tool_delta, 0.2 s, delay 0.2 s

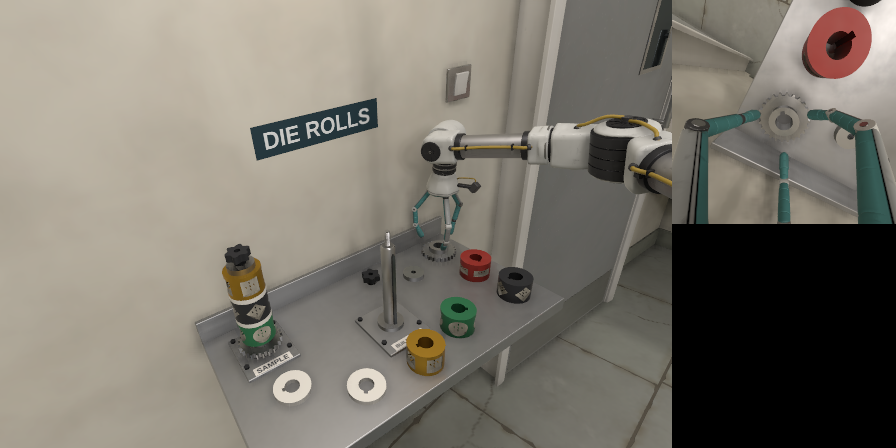R 235 590 948, -3 100 4, -84 0 -54, 82, tips 0 -48 200, 41 24 200, -41 24 200. Base. Camera 1444, -5 48 88, 100 10 0

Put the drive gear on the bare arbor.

R502499522500500500489t500507500i496497500m504497500 B500500500
